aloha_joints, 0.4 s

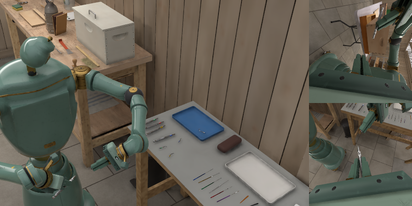R joints 90 20 -62 56 -108 115 -125, 588 -73 241, -23 64 -74, 85 50 18, 9. L joints 99 31 -100 66 -48 87 -44, 548 68 216, -31 -83 -46, -41 -32 86, 4. Torso joints 287. Camera 1563 -346 1291, -67 47 -57, 56 83 2
[1.723, 0.543, -1.739, 1.148, -0.832, 1.523, -0.763, 0.03, 1.576, 0.354, -1.085, 0.974, -1.883, 2.003, -2.183, 0.08, 0.287]

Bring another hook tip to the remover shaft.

[1.659, 0.339, -1.694, 0.882, -0.799, 1.722, -0.907, 0.00, 1.576, 0.355, -1.085, 0.974, -1.882, 2.003, -2.185, 0.00, 0.287]
